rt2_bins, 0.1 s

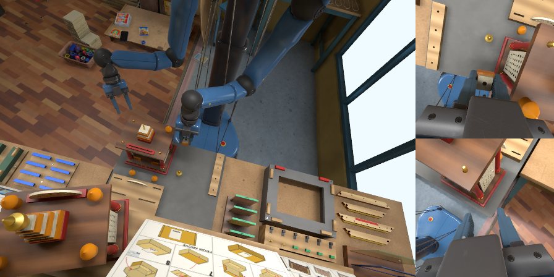R 408 -403 986, 44 37 -82, 64 -77 0, 44. L 493 -88 1004, 23 0 -97, 7 -100 1, 29. Base. Camera 887 -8 1822, -47 1 -89, -22 97 13

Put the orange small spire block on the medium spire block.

0 128 128 128 128 128 128 136 130 116 141 127 128 125 255 128 128 128
